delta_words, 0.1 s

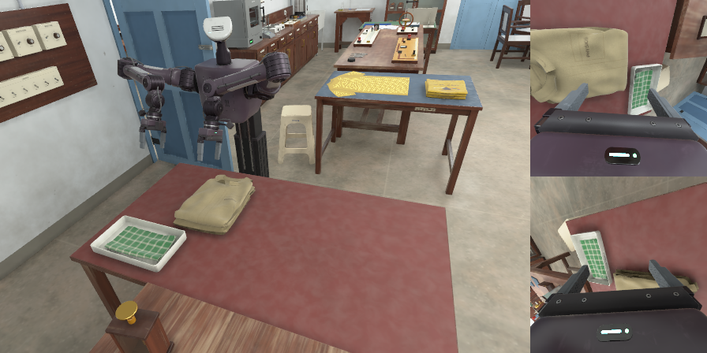R -571 651 1303, -18 90 -41, 41 44 79, 110. L -284 650 1159, -17 90 -41, -41 -44 -80, 110. Base. Camera 932, -4 55 83, 100 7 0

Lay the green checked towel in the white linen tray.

R left 1 down 1 near 2 tipaway 0 L left 2 down 1 near 2 tipaway 0 B500500500
